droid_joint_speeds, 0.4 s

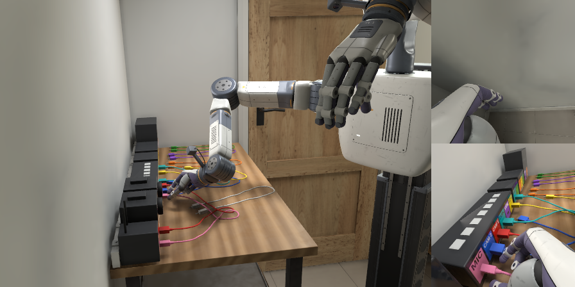R joints 93 62 -129 107 -145 95 19, 514 -504 39, 65 -38 -66, -51 -86 0, 16, tips 15 25 124, 15 69 125, 6 44 74, -10 41 64, -21 39 59. L joints 111 35 -72 85 76 -98 47, 602 170 432, 0 0 -100, -100 0 0, 96, tips 15 12 123, 21 -106 124, 4 -106 125, -13 -107 122, -28 -104 102. Torso joints 695. Base. Camera 1104 462 551, -61 -74 -29, -77 64 -2

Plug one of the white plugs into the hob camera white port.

[0.07, 0.08, 0.01, 0.20, 0.00, 0.13, -0.01, 0.79, 0.000, 0.000, 0.000, 0.001, -0.003, 0.000, 0.000, 0.000, 0.003, 0.000, -0.004, 0.004, 0.000, 0.000, 0.002, 0.00, 0.00, 0.00, 0.00, 0.00, 0.00, 0.00, 0.00, 0.000, 0.000, 0.000, 0.000, 0.000, 0.000, 0.000, 0.000, 0.000, 0.000, 0.000, 0.000, 0.000, 0.000, 0.000, 0.000, 0.000, 0.000, 0.000]
